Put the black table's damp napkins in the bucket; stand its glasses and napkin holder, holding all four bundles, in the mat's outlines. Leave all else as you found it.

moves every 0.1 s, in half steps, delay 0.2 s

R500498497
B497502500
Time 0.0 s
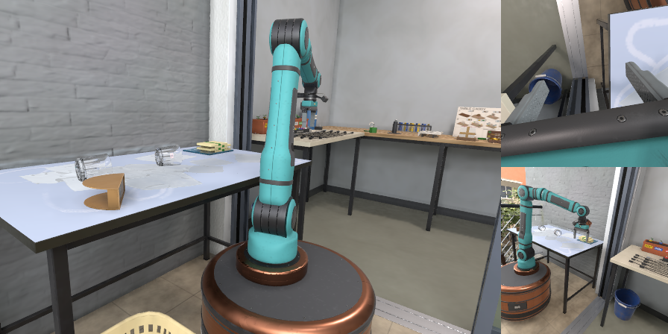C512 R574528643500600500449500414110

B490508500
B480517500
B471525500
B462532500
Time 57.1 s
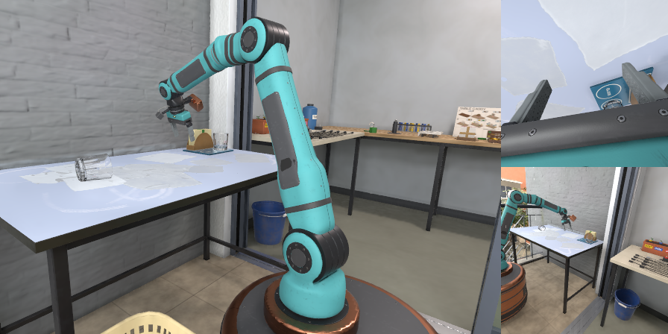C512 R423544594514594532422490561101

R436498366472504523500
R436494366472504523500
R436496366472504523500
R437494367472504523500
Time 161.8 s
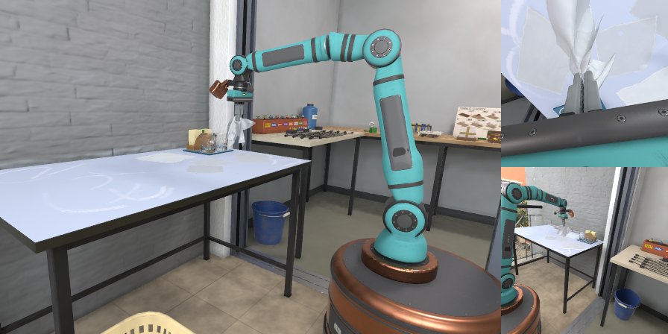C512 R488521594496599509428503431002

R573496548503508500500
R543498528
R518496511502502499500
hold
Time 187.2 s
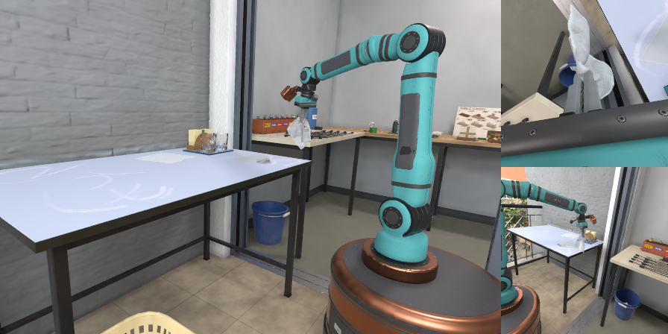C512 R569524649492598519413502451002

R563606545504516502500
R545618531504510502500
R529626519503508500500
R517632510
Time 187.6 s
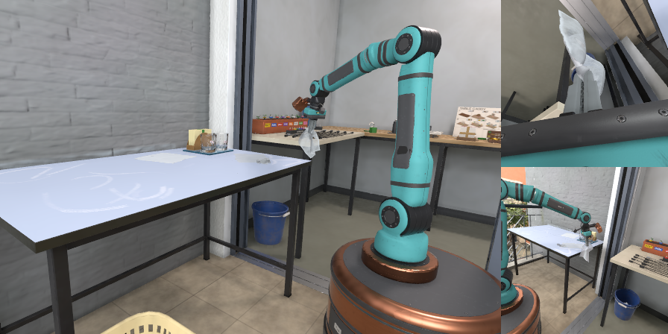C512 R582540659491597521408500462002

R507632502
R502632499
R500632497
R500634497
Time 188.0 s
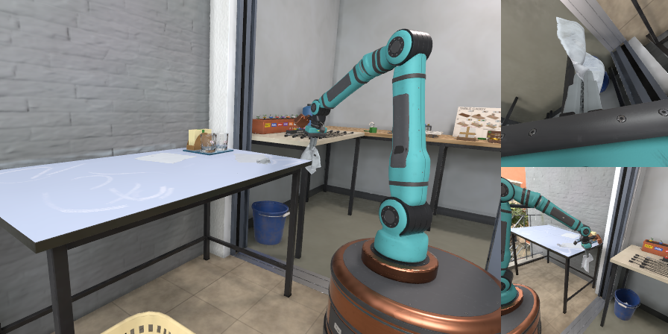C512 R585563662492597522407500464002

R500632500
R498632504
R496630508501500502500
R493630518
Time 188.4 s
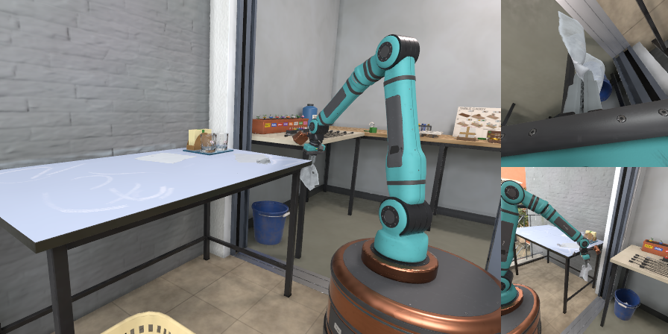C512 R585587662492597522407500464002

R489626528504500502500
R485624541504500502500
R481618551507500502500
R474610566508500504500
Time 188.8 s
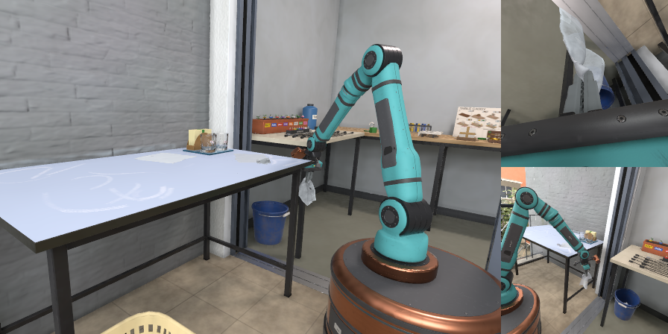C512 R584611666491597523407500464002

R470602577510500503500
R465588591511500504500
R462576600512500503500
R457562611514500505500
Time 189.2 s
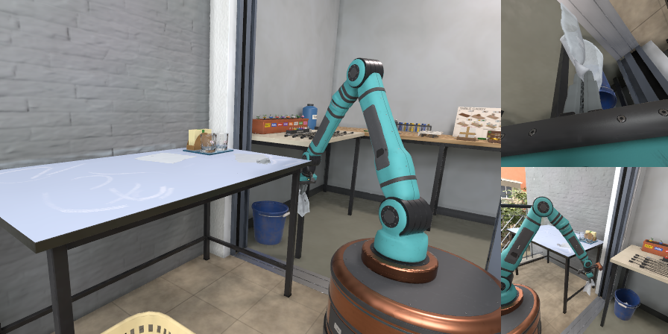C512 R579631678490596527407500464002

R454550616514500505500
R453538622515500507500
R453528624515500507500
R452520627515500507500
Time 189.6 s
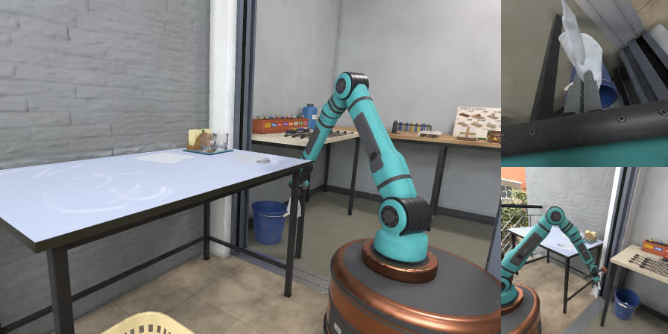C512 R571643697487593534407500464002

R451514628515500507500
R451510628515500507500
R451508628515500504500
R452506630515500504500
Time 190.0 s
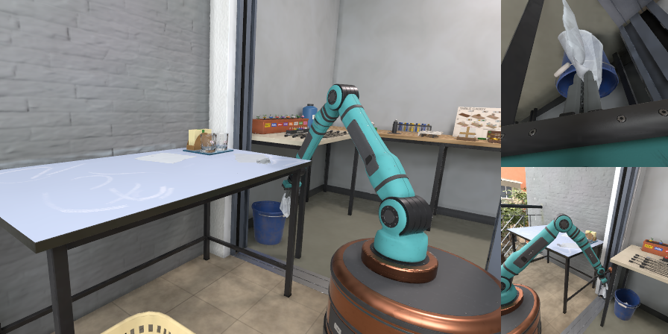C512 R563647720484590541407500464002

R451508628516500505500
R451508628515500507500
R451512628515500507500
R453522624514500505500
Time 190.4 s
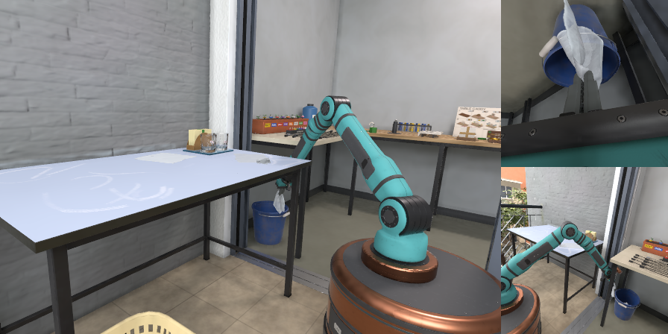C512 R554650742482586548407500464002

R455538620511500504500
R460558607508500504500
R464576596
R469594580
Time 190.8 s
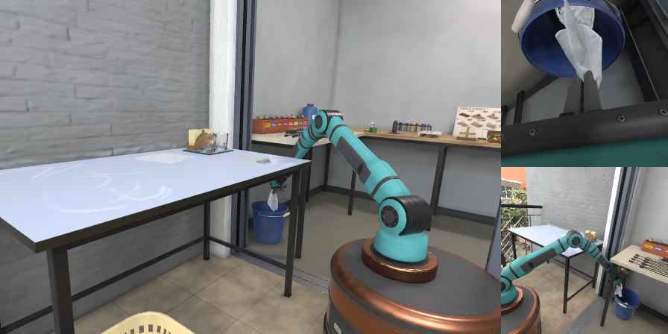C512 R545656764479582553407500464002

R474604569
R476610562502500499500
R478608558499500498500
R481592549
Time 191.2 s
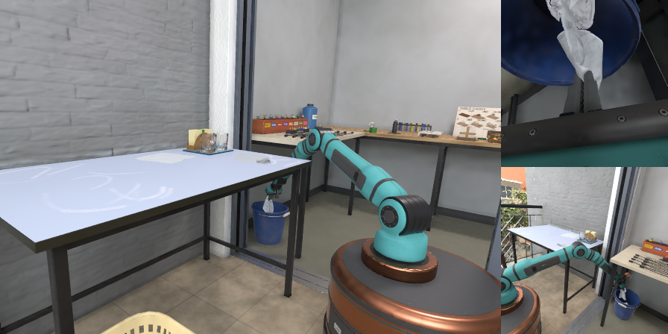C512 R540674778479581554407500464002

R486570535500500500540
R493536520501500502540
R496512508501500502540
R500498503500500500536
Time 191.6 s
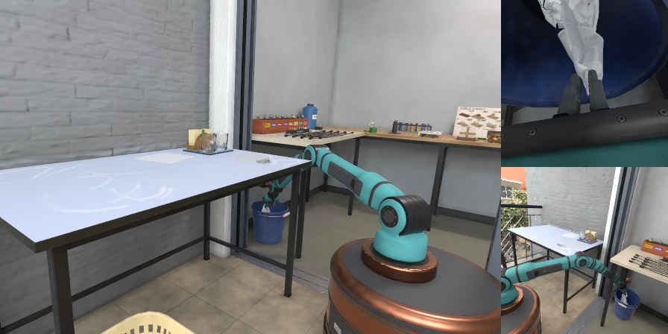C512 R537690787479582553407500464023

hold
hold
hold
hold
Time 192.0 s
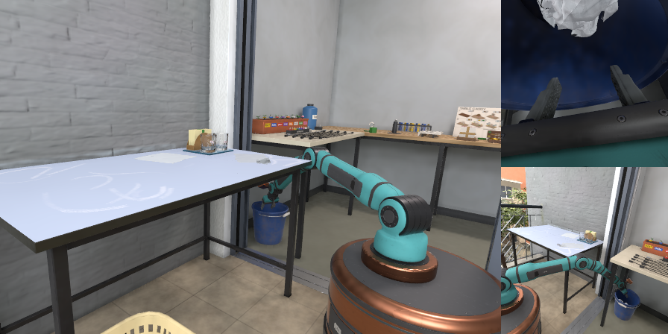C512 R537692787479582553407500464070

hold
hold
R499492498
hold
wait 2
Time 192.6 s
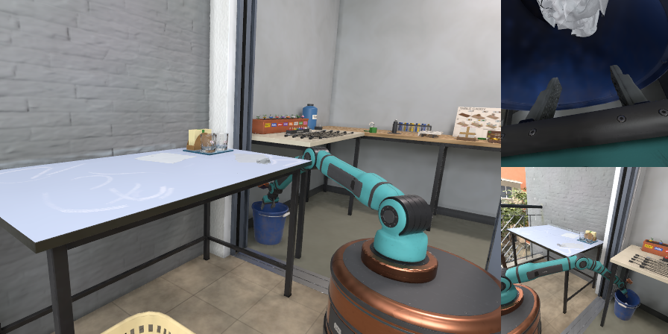C512 R537691788479582553407500464070

hold
R509476481
R514452462
R524422438
R527406425
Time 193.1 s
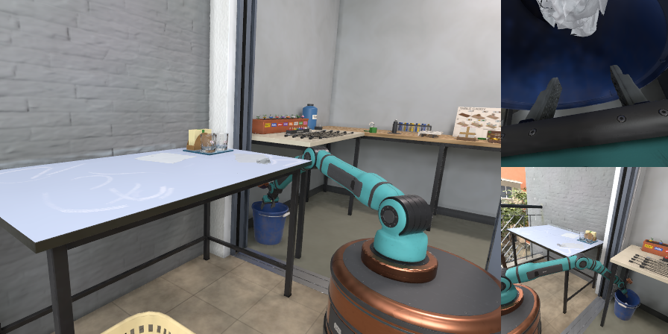C512 R537691787479582553407500464070

R531404415497502500500
R534404411
R536410404496500498500
R540418396493500498500
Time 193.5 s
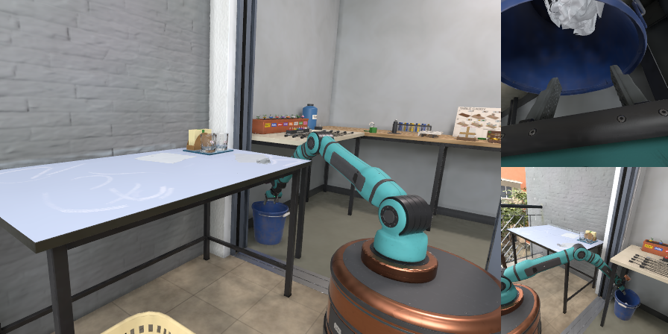C512 R541677775479582553407500464070

R543430389492500496500
R545440385489500496500
R545450380488500494500
R547456378486500495500
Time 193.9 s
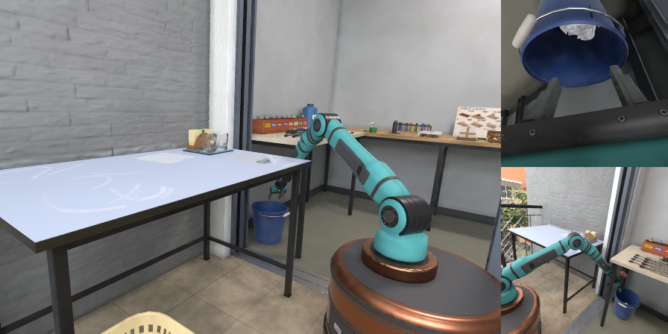C512 R548662757480584551407500464070

R547460376486500495500
R547462376486500495500
R547462376486500495500
R547462376486500495500
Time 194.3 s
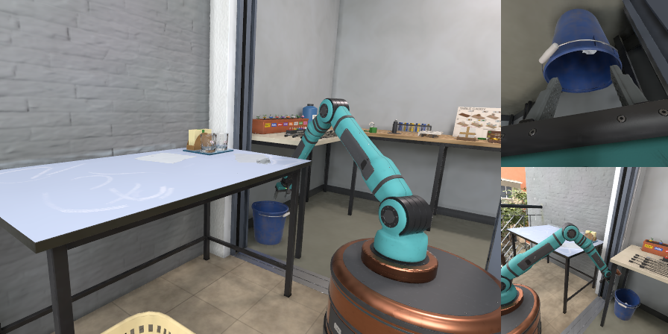C512 R556655736483587546407500464070

R546460377486500495500
R546458377486500495500
R547454378488500494500
R545450380489500496500
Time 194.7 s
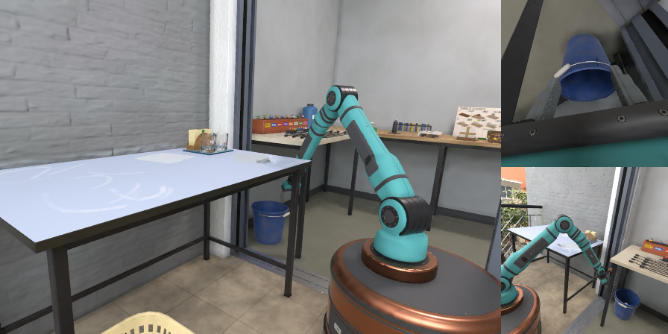C512 R565647712485591538407500465070

R545442382489500496500
R543436386488500497500
R542426392488500497500
R538418397489500496500
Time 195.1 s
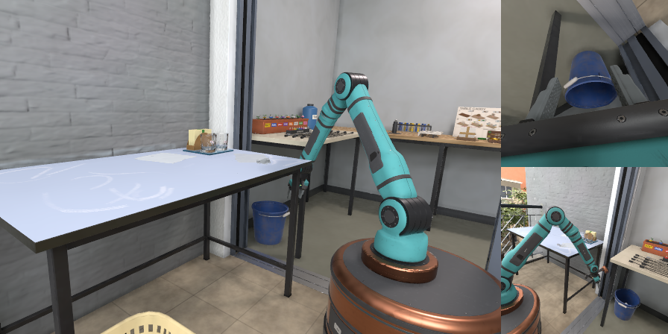C512 R573639691488594533406500465070

R536408404489500496500
R534402411
R531392420492500496500
R526386431493500498500
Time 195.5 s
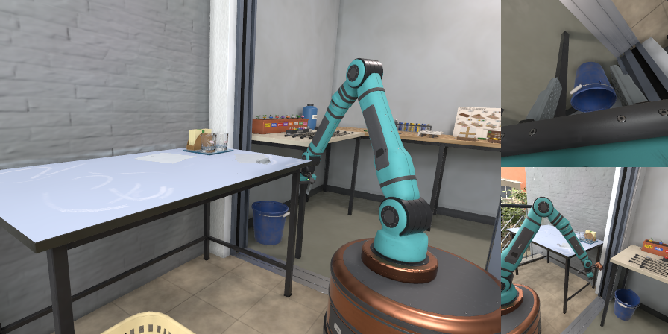C512 R579627675489595528406500465070

R522378442493500498500
R517374453
R513368463
R510366473
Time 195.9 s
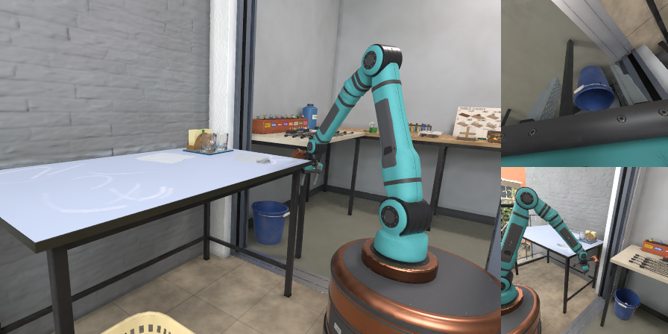C512 R584608662491597524406500465070

R509366481
R507366485499500498500
R503366483499498498500
R494366482499498498503
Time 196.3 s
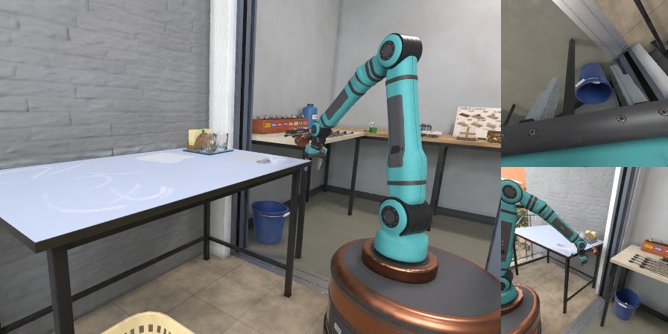C512 R586584657491597523406500465070

R477370475499494498500
R457378472498492497503
R431398464495488496500
R410424459494484495505
